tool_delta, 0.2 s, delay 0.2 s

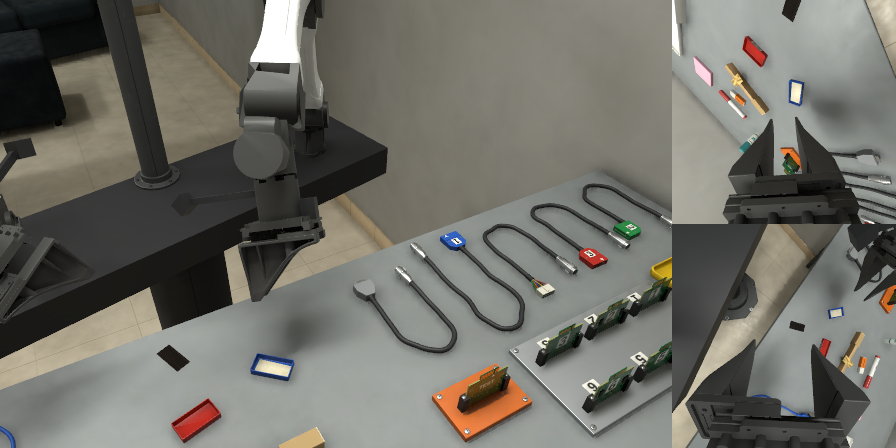R -337 457 500, 45 86 22, 81 -30 -49, 75. L -103 506 508, 13 82 -55, 11 54 83, 30. Camera 620, 0 61 79, 100 0 0

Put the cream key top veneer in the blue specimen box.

done
